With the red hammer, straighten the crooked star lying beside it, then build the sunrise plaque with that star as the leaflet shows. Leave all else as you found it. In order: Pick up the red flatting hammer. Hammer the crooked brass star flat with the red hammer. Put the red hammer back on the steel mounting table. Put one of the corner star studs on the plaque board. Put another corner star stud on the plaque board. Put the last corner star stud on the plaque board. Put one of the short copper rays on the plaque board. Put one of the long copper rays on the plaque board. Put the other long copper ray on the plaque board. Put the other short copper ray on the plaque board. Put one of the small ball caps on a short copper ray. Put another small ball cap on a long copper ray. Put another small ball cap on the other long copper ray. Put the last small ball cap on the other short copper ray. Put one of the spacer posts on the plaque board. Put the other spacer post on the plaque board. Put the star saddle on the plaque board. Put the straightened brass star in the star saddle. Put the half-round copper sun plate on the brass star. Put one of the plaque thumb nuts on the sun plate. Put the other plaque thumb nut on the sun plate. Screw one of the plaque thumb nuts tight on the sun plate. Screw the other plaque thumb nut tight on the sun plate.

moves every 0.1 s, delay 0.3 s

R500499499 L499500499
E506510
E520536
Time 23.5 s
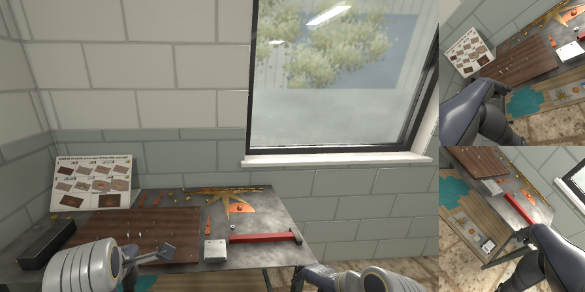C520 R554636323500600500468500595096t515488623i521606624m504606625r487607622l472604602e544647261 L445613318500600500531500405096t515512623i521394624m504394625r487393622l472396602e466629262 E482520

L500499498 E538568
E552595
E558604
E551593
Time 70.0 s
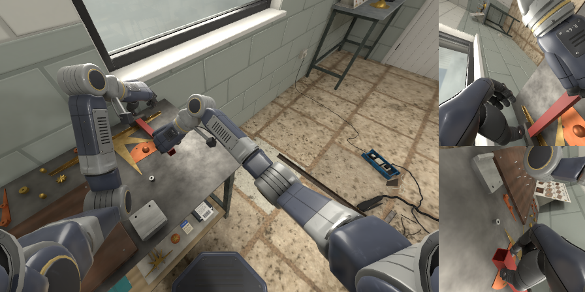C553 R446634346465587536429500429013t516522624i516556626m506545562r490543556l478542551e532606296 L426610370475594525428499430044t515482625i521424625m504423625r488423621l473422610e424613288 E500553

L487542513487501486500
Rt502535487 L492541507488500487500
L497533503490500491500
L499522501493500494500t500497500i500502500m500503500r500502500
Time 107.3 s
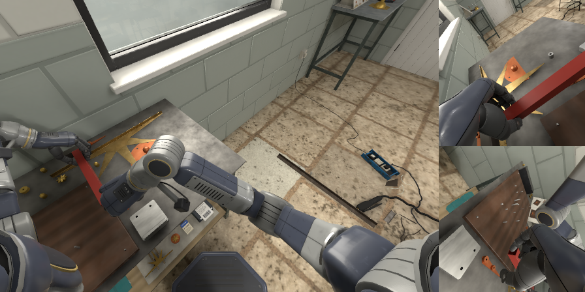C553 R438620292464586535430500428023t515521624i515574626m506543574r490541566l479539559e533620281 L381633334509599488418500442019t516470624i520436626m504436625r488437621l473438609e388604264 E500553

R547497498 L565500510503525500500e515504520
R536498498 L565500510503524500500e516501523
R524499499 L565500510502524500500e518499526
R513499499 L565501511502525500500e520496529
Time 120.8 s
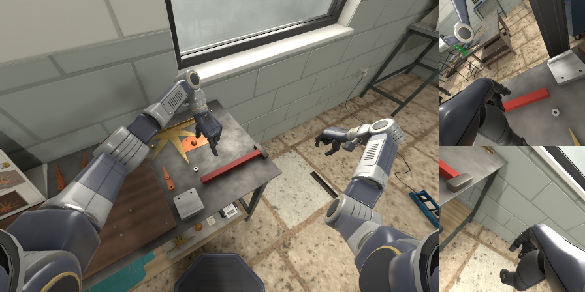C553 R605655361500600500452500588022t515521624i515573626m506543575r490541566l479539559e577616278 L483638353497600497433500575070t515512623i516399625m506456575r490460567l478460560e437588309 E500553

B486514566
B488513558
B490511549
B492509538
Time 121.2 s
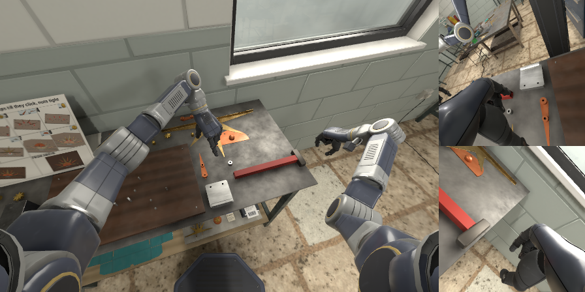C553 R605655361500600500452500588022t515521624i515573626m506543575r490541566l479539559e577616278 L483638353497600497433500574070t515512623i516399625m506456575r490460567l478460560e437588309 E500553

B495506526
B498503513
B500501507
B502503513
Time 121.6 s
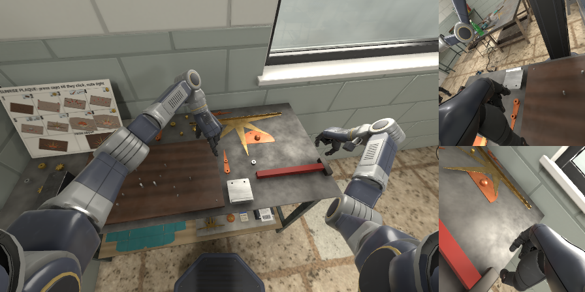C553 R605655362500600500452500588022t515521624i515573626m506543575r490541566l479539559e577616279 L483638353497600497433500574070t515512623i516399625m506456575r490460567l478460560e437588309 E500553

B504507525
B506511538
B507515550
B508518560
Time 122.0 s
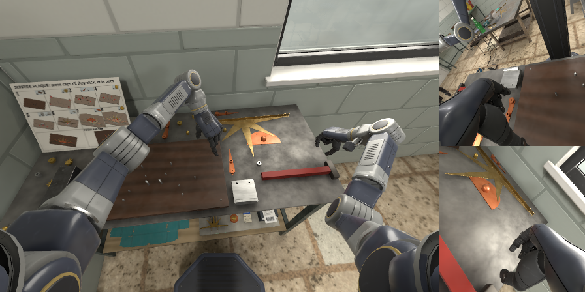C553 R604655362500600500452500588022t515521624i515573626m506543575r490541566l479539559e575616279 L483638353496600497433499575070t515512623i516399625m506456575r490460567l478460560e435588310 E500553

B509520566
B510520571
B510521574
B510521575
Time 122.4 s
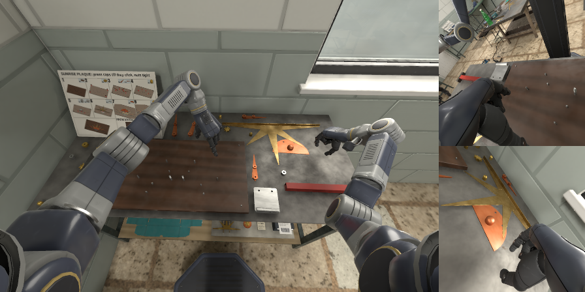C553 R604655361500600500452500587022t515521624i515573626m506543575r490541566l479539559e576616278 L483638353496600497433500574070t515512623i516399625m506456575r490460567l478460560e437588309 E500553

B510521573
B509520569
B508518562
B507515553
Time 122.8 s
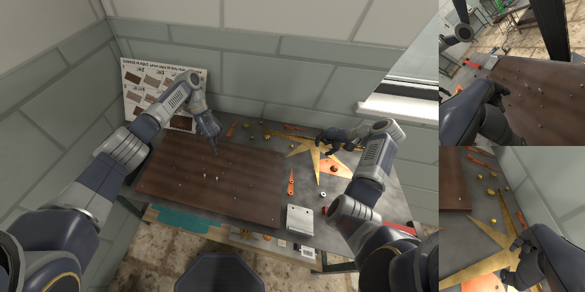C553 R604655361500600500452500588022t515521624i515573626m506543575r490541566l479539559e576616278 L483638353497600497433500575070t515512623i516399625m506456575r490460567l478460560e437588309 E500553

B506512542
B505509530
B503505518
hold
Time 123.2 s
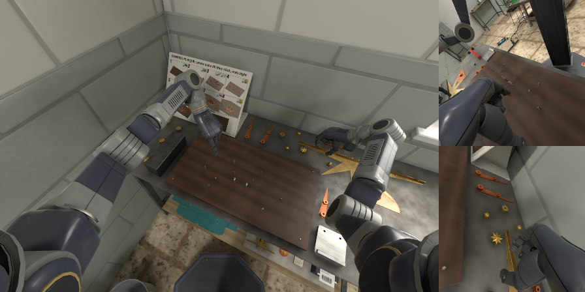C553 R605655361500600500452500588022t515521624i515573626m506543575r490541566l479539559e577616278 L483638353497600497433500574070t515512623i516399625m506456575r490460567l478460560e437588309 E500553

hold
hold
hold
hold
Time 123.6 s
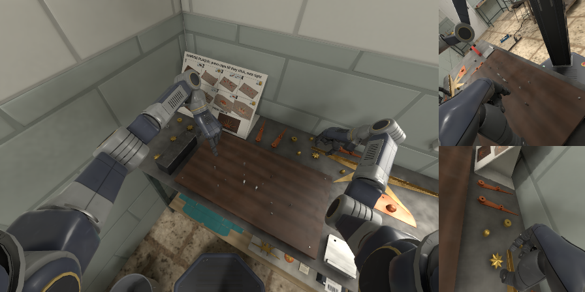C553 R605655361500600500452500588022t515521624i515573626m506543575r490541566l479539559e577616278 L483638353497600497433500574070t515512623i516399625m506456575r490460567l478460560e437588309 E500553

hold
hold
hold
R494499501500499500500 L502498503500494500500t500498501i499502500
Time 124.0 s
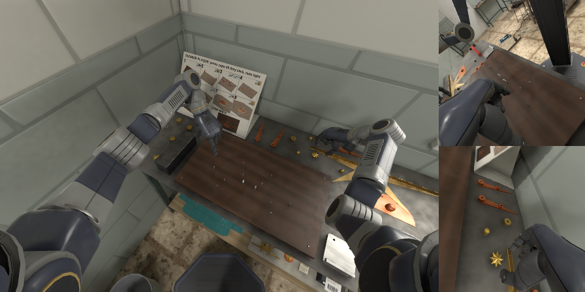C553 R605655361500600500452500588022t515521624i515573626m506543575r490541566l479539559e577616279 L483638353497600497433500575070t515512623i516399625m506456575r490460567l478460560e437588309 E500553

R490499503 L506497508500487500500t500489501i499510500
R492499503500499500500 L510496513501479500500t500489501i500510500
L513495518501473499500t500487501i500507499
L512495521501470499500i500508499
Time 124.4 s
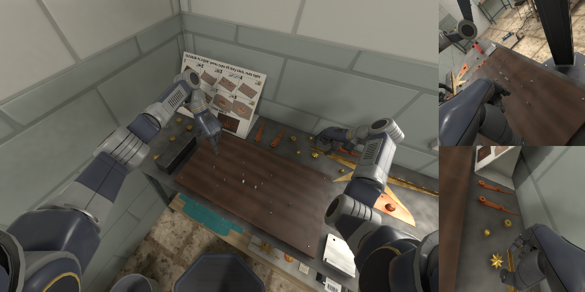C553 R602655362500600500451500587022t515521624i515573626m506543575r490541566l479539559e576616279 L484637355497600496427500568065t515510624i515403626m506456575r490460567l478460560e437587309 E500553

L511495522501469500500i500511500
L508496524501468500500t500497498i500512500
L505497525501468499500t500492499i500511500
L501498527502468499500t500490500i500505500e492503498
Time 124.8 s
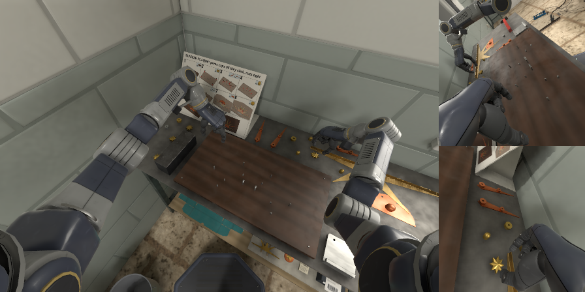C553 R602655363500600500450500587022t515521624i515573626m506543575r490541566l479539559e576616279 L490635364498600496405499530045t515496625i515416625m506456575r490460567l478460560e436589308 E500553

L497499528502468500500t500489500i500504500
L493499528501468500500t500489500
L490499527501468500500t500494499i501510498m500500499r500499498l501500499
L486499526502468500500t500499500i500501500m500501500r500499499l501500500
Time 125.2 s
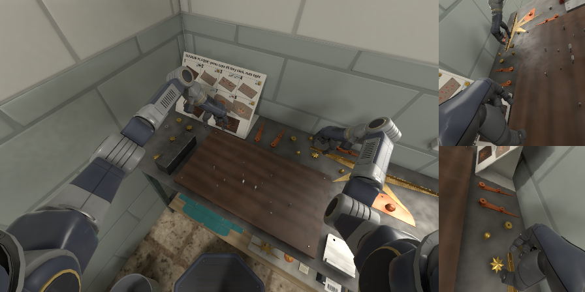C553 R602655363500600500450500587022t515521624i515573626m506543575r490541566l479539559e576616279 L491635377500600497402500482031t515487625i515425626m506456574r490460567l478460560e433591307 E500553

L483500524502468501500t500497500i500504500
L479502523501468501500t501485497i501512497m500500498r500500498l500500498
L476504521501468500500t500497500i500502500m500499500r500501500l500501500
L473509518501468500500t500502501i499494501r500500501e493502498
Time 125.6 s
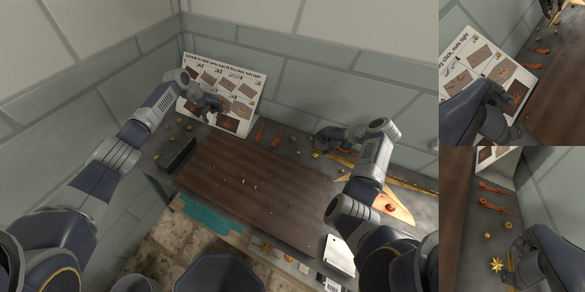C553 R602655363500600500450500587022t515521624i515573626m506543575r490541566l479539559e576616279 L486635389501600498421500438022t515481624i515430625m506457574r490460566l479460559e430592306 E500553

L471515516501468501500e494502498
L468522513501468501500
L468527509501469501500
L469529507500471501500
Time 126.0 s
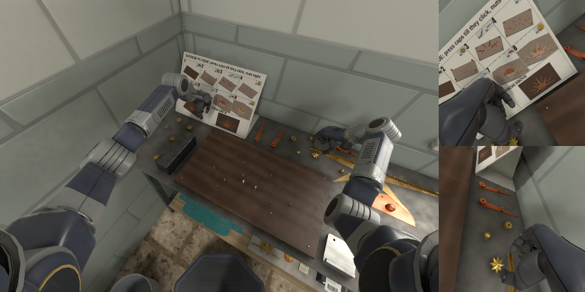C553 R602655363500600500450500587022t515521624i515573626m506543575r490541566l479539559e576616279 L475639398501600499459500409019t515477625i515429625m506456574r490460566l479461559e427593305 E500553

L472527505500474501500
L478521503501480501500
L485514501501487500500
L492506500500493500500
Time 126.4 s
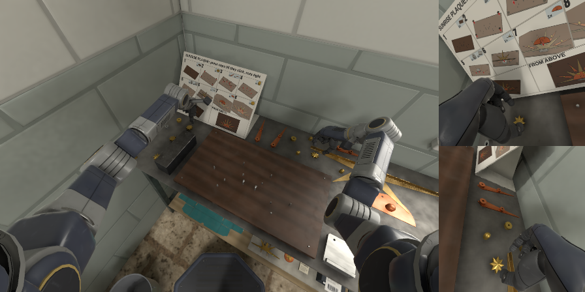C553 R602655363500600500450500587022t515521624i515573626m506543575r490541566l479539559e576616279 L462651402500600500502500400021t515478625i515428626m506456574r490460566l479461559e428596304 E500553

L497501499
hold
hold
hold
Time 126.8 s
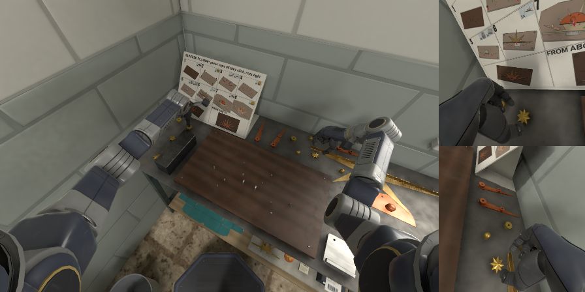C553 R602655363500600500450500587022t515521624i515573626m506543575r490541566l479539559e576616279 L458654403500600500515500401021t515478625i515428626m506456574r490460566l479461559e430596304 E500553

hold
hold
L499499498
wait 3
L499502499500504500500
R499500498 L499506499500509500500
R499506497500501500500 L498509499500513500500
R499513496500502500500 L497512499500515500500
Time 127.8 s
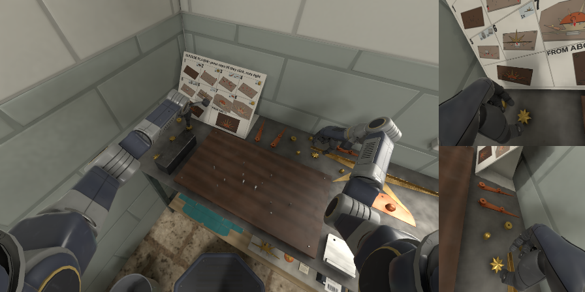C553 R602655363500600500450500587022t515521624i515573626m506543575r490541566l479539559e576616279 L458655403500600500514500401021t515478625i515428626m506456574r490460566l479461559e429597304 E500553

R498518496500502500500 L497515500500514500500
R499520497500502500500 L498516500501512500500
R499517498 L499515499501507499500
R499513499 L499514498
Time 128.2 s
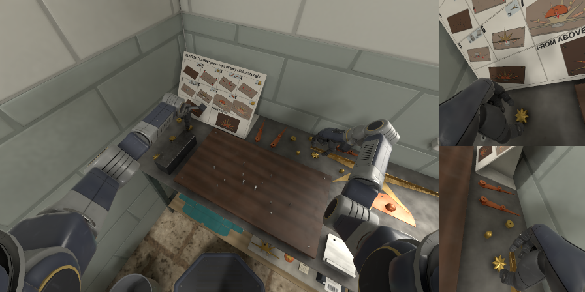C553 R602659362500600500452500588022t515521624i515573626m506543575r490541566l479539559e575618278 L457659403500600500494500400021t515478625i515428626m506456574r490460566l479461559e430597303 E500553

R499506499501500499500 L499507498500500500500
L500501498
R499499499
Rt500503500i500495500 Lt500494500i500505500
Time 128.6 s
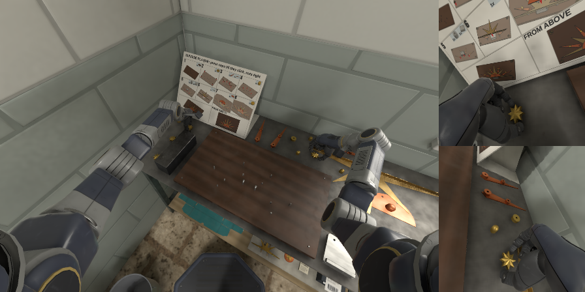C553 R602666361500600500453500588022t515521624i515573626m506543575r490541566l479539559e574619277 L457666403500600500485500401021t515478625i515428626m506456574r490460566l479461559e432598303 E500553

Rt500504500i500494500 Lt500493500i500506500
Rt500504500i500494500 Lt500493500i500506500
Rt500504500i500494500 Lt500494500i500506500
Ri500494500 Lt500499500i501507500
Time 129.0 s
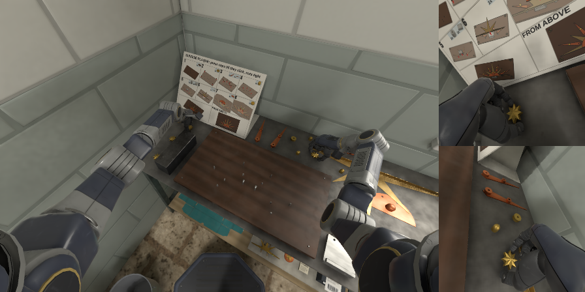C553 R602666361500600500453500588020t515522624i515570626m506543575r490541566l479539559e574619277 L457666403500600500485500401017t515475625i515430626m506456574r490460566l479461559e432598303 E500553

Rt500501500i500499499 Lt500495498i501506498r500500499
Rt500504499i501495498m500500499 L499500498t501488496i502512496m500500497r500500497l500499498
R500499499t500508498i501492497m500500497r500500497l500501498 Lt502480494i502517494l501500497
Ri501492498l501500497 Lt502480494i503518494m500500497r500500497l501500497
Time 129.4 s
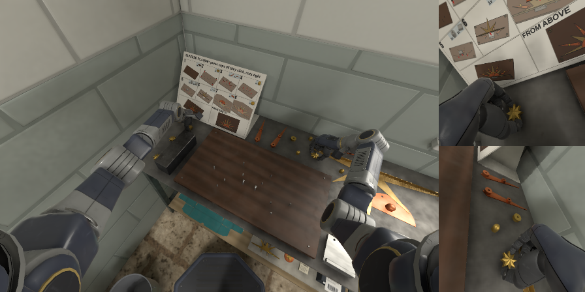C553 R602666361500600500453500588013t515526624i515565626m506543575r490541566l479539559e574619277 L457666403500600500485500401012t515472625i515434626m506456574r490460566l479461559e432598304 E500553

Rm500500497r500500497l501501497 Lm500500497r500500497l501500497
Ri501492498m500500497r500500497l501501497 Li503518494m500500497r500500497
Rt501508498m500500497 Lm500500497r500500497l500500498
Ri501492498m500500497r500500497l500500498 Lm500500497r500500497l500500498
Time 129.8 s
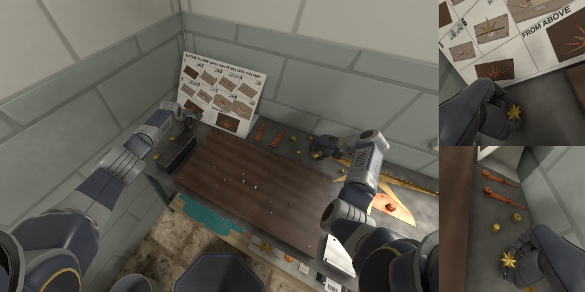C553 R602666361500600500453500588012t515527624i515563625m507544572r490540563l479539557e574619277 L457666403500600500485500401009t515470624i516435625m506456571r490460563l479461556e432598303 E500553

Rt501509498i501491498m500500497r500500497l500500498
Rm500500497l500500498 Lt502482494m500500497r500499497l500499498
R499497499m500500497r500501497l500501498 L499498498
R499487498m500500497 L499490498m500500497
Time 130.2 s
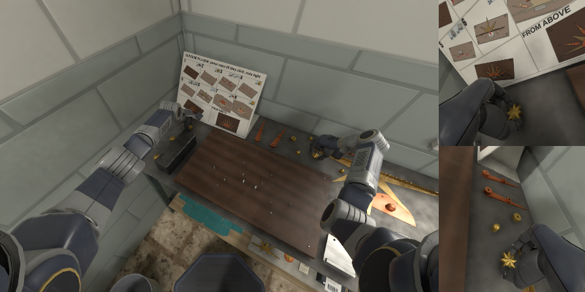C553 R602666361500600500453500588011t515527624i515563625m507544568r490541560l479540554e574619277 L457666403500600500485500401009t515470624i516435625m506456567r490460559l479461554e432598303 E500553

R499478493m500500497l500501499 L502481497m500499498r499499499l500499499
R499476474500499500500m500501498r499501499l500501499 L517477493500502500500e494497500
R499481455500498500500 L533480487500503500500
R500486447500497500500t501510498i502490497r499501499 L545484483500504500500r500498499l500499499
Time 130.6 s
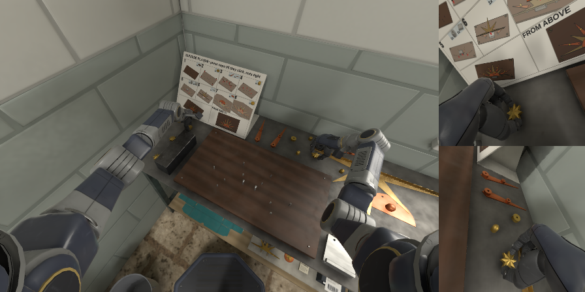C553 R602663361500600500453500588011t515527624i515563625m507544564r491541557l479541552e574619276 L457664403500600500486500401009t515470624i516435625m506456564r491459557l479460552e430598303 E500553

R500490449499497501500t501512497i502488496r500501499 L548489482500505500500
R500493460499498501500t501514497i502486496 L545492484500504500500
R499496472t501516496i502485495 L538494486500503500500
R499498485499499500500t502517495i503483494 L528496489500503499500
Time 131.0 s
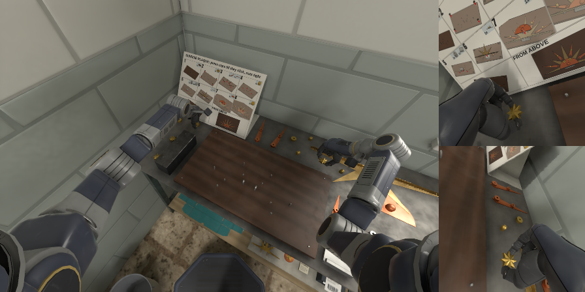C553 R602655343501600501451500587012t515527624i515563625m507545563r490542556l478542551e570626265 L472656398500600500481500402009t515469624i516435625m506455563r490458556l478458551e432599303 E500553

R499499494 L518497492
L508497496500501500500
hold
hold
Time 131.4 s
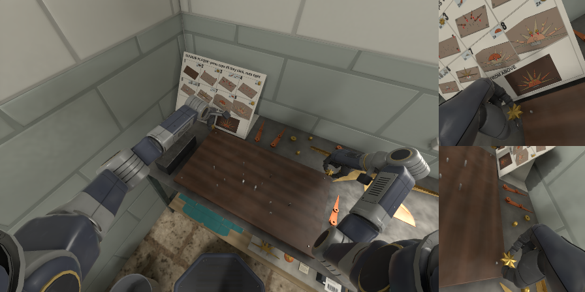C553 R602654333500600500449500586011t515528624i516562625m507545563r490543556l478542551e568628261 L488654393500600500476500403009t515469624i516435625m506455563r490457556l478458550e436600303 E500553

hold
hold
hold
L498499499
hold
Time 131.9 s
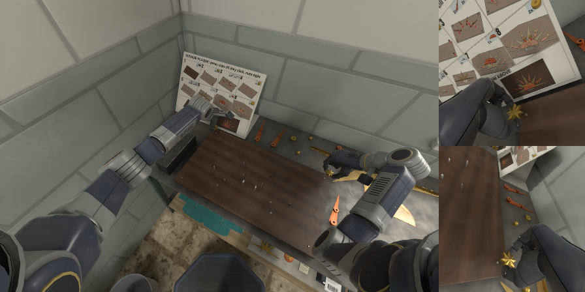C553 R602654333500600500449500586011t516528624i516562625m507545563r490543556l478542551e568628261 L489654393500600500475500403009t515469624i516435625m506455563r490457556l478458550e436600303 E500553

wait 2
R497505497 L502505496
R496511496 L505511493e503501499
R497510496 L504511494e503501500
R498506498 L501507497
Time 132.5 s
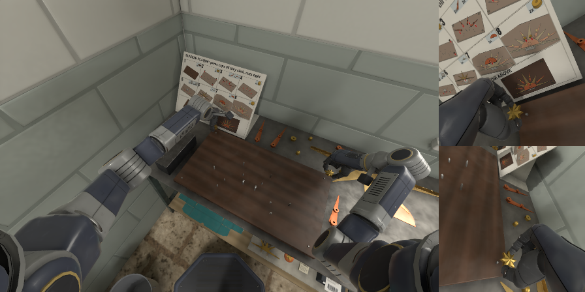C553 R602654333500600500449500586011t516528624i516562625m507545563r490543556l478542551e567628261 L488654393500600500475500403009t515469624i516435625m506455563r490457556l478458550e436600302 E500553

R499504499 L499504499
R499502499 L499502499
R499502499 L499502499
R499502499 L499503498
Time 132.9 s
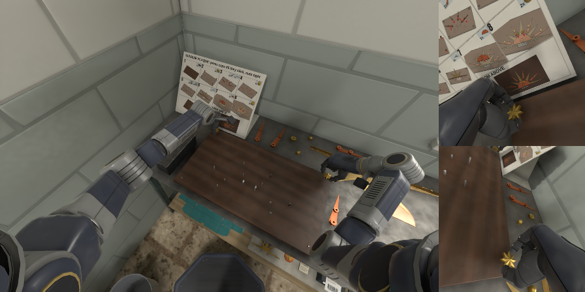C553 R601658332500600500449500586011t516528624i516562625m507545563r490543556l478542551e566629259 L490659391500600500475500403009t515469624i516435625m506455563r490457556l478458550e437601302 E500553

R499503499 L499503498
R499504499 L499503499
R499503499 L499503499t503483494
R499502499 L499504499
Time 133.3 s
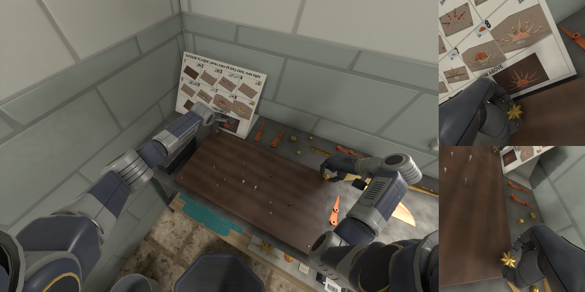C553 R601660332500600500449500586011t516528624i516562625m507545563r490543556l478542551e566629259 L490660391500600500475500403009t515469624i516435625m506455563r490457556l478458550e437601302 E500553

R499503500 L499505499
R500503500 L499506498
L499506498
hold
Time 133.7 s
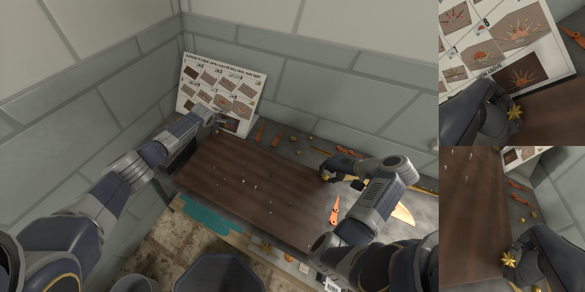C553 R601662332500600500449500586011t516528624i516563625m507545563r490543556l478542551e565629259 L490661392500600501475501403010t516470624i516436625m506455563r490457556l478458550e438601302 E500553

hold
L499497498
L501490497
L510489493499500500500
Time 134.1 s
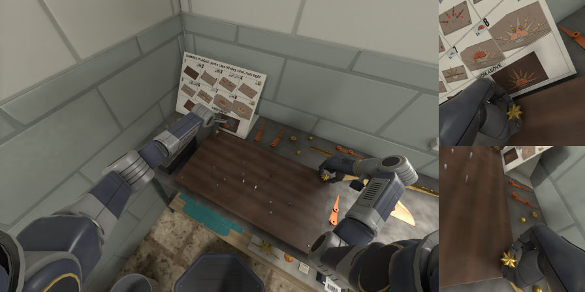C553 R601662333500600500449500586010t516528624i516562625m507545563r490543556l478542551e566629260 L490661392500600501475501403010t516471624i516436625m506455563r490457556l478458550e438601302 E500553

L517492488
Rt502517495i502484495 L514502490
L505510495
L501512498
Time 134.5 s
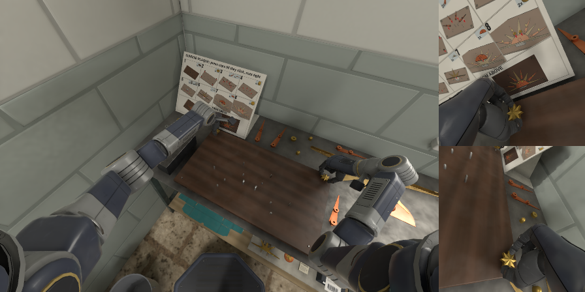C553 R601662332500600500449500586011t516528624i516562625m507545563r490543556l478542551e566629259 L493658390500600500475500403010t516470624i516436625m506455563r490457556l478458550e438601302 E500553

L500510499
R500501499 L500505499
L499504498
hold
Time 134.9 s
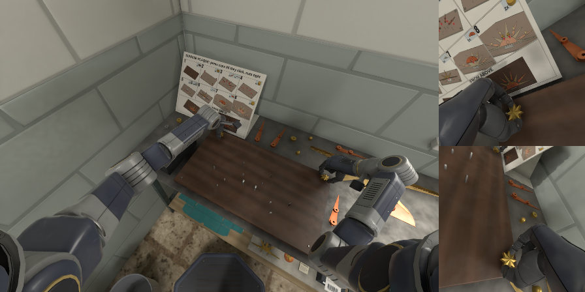C553 R601662332500600500449500586011t516528624i515562625m507545563r490543556l478542551e566629259 L496662388500600500475500403010t516470624i516436625m506455563r490457556l478458550e440602301 E500553

hold
R500500500 L500500500500500500500
hold
hold
hold
